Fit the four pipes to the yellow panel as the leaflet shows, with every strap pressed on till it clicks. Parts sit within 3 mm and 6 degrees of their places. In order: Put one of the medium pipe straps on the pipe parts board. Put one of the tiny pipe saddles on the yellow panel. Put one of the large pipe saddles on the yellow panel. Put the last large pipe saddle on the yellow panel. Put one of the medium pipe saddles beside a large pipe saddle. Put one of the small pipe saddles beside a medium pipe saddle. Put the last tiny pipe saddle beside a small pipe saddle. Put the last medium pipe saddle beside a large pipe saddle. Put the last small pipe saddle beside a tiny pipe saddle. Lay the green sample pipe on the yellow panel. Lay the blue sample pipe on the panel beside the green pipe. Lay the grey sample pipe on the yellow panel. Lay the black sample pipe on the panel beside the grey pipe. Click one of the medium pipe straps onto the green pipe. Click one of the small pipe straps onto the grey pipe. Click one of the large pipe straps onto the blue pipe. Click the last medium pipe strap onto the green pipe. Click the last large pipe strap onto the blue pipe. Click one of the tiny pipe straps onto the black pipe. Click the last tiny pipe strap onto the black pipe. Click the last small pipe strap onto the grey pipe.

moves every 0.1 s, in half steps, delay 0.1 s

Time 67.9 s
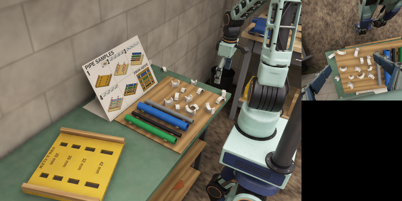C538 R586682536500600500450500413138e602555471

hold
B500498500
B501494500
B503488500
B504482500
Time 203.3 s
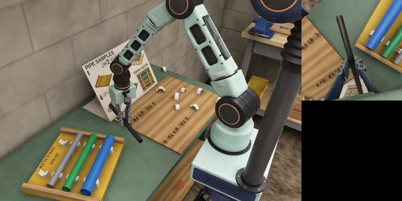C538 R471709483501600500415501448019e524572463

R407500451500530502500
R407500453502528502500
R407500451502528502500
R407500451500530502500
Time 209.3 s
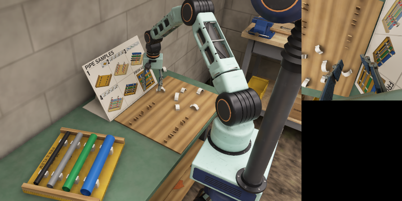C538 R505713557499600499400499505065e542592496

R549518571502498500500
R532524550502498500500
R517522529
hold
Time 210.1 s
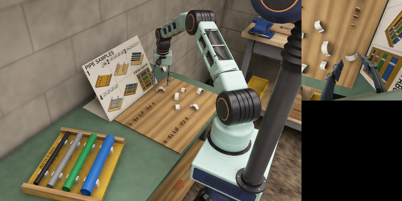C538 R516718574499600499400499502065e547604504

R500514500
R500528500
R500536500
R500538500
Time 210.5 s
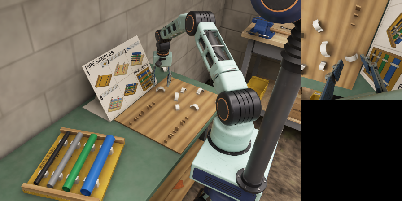C538 R516721574499600500400499502065e547606505

R500530502
R500522500
hold
hold
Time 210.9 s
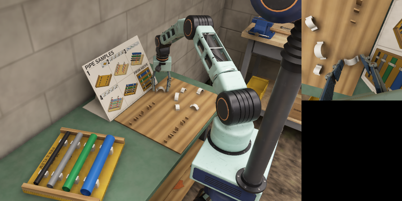C538 R516728574499600499400499502065e546610507

R500500500
R500500500500500500476
hold
hold
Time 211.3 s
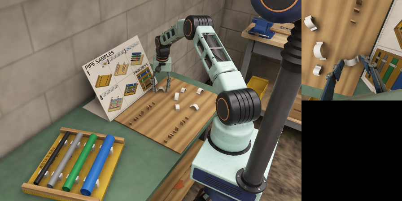C538 R516728574499600500400499502059e546610507

hold
hold
hold
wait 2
R498478500
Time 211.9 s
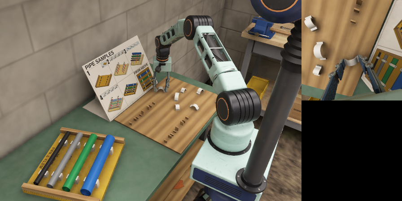C538 R516728574499600499400499502050e546610507

R495456495
R477440478
R456442458500502500500
R437452442500504498500
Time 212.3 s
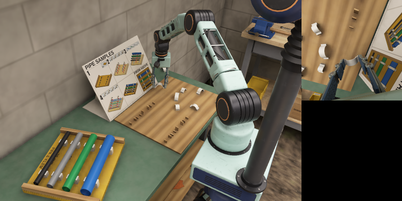C538 R513718571499600500400499502050e545604504

R429464431498504498500
R427476427498504500500
R428484425498504500500e470468464
R426490420498504500500
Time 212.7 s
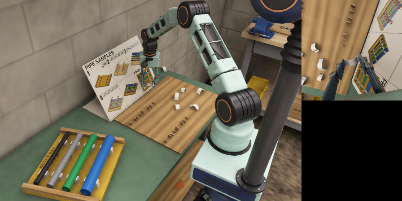C538 R498711555500600500400500506050e538593495

R426494420500504500500
R429496419500504500500
R431498417498504502500
R433500417498504502500
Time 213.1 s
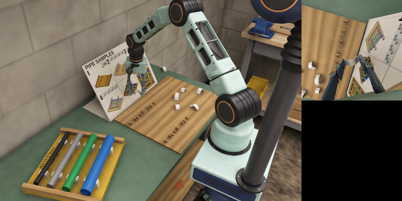C538 R482710537500600500400500509050e530587486

R435500416498504500500
R436500412500504500500
R436500412500504500500
R440500413500504500500
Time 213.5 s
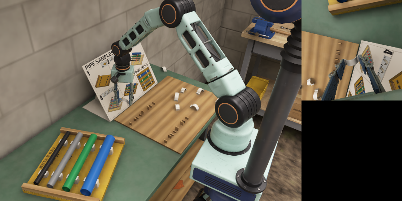C538 R469710518500600500401500512050e522584477

R440500411498504502500e472492461
R443500409498504502500e472494461
R443500409500504500500e471496458
R445502407500504500500
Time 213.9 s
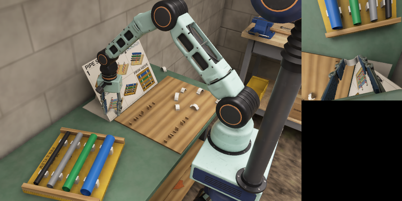C538 R456710498500600499401500515050e515582468

R449504408500504500500
R449506406498504500500
R450508404498504500500
R455512409500504502500
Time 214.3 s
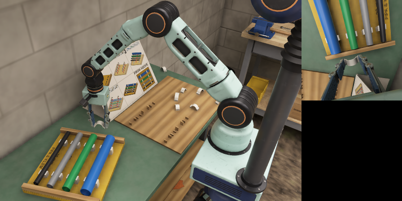C538 R445711478500600499402500518050e508583457

R461516420500504502500
R472520438
R481524458
R492516478
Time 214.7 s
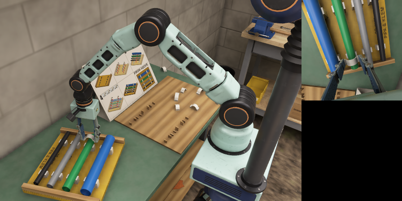C538 R438715462500600499402500520050e502585448

hold
R500498500500502500500
hold
hold
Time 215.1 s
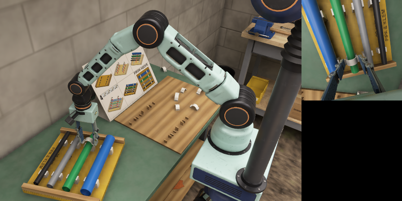C538 R437716460500600499402500521050e500586447

R500508500
R500516500
R500518500
R500514500
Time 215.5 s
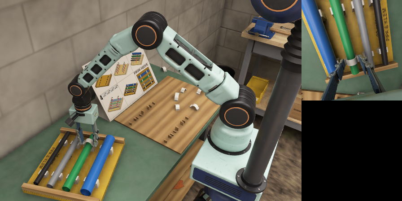C538 R437718460500600499402500521050e500587447

R500514500
R500516500
R500512500
hold
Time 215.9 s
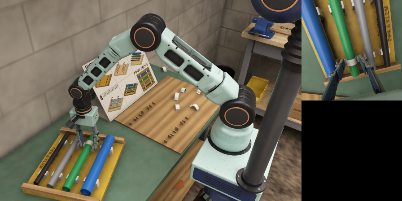C538 R437721460500600499402500521050e498589447

hold
R500504500
R500500500500500500515
R500500500500500500508
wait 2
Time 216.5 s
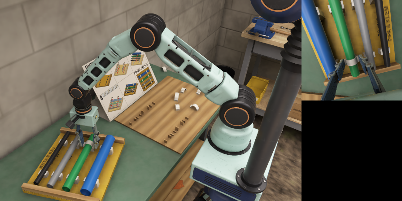C538 R437721460500600499402500521056e498589447

R500496500
R500476500
R506454503
R533448520500502500500
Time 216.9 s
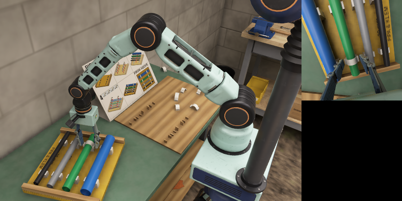C538 R437719460500600499402500521058e499588447

R564458539500506500500e550452519
R584472553500508500500e554454528
R592486556500510500500e552460527
R594496555500510498500
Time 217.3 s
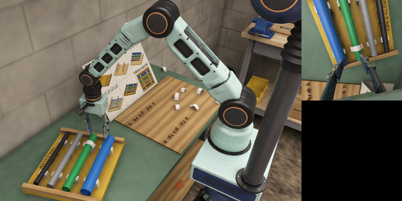C538 R449710468499600500403499525058e509578450

R596500557498508498500
R596500557498508498500
R597500559500510498500
R594500557500510498500
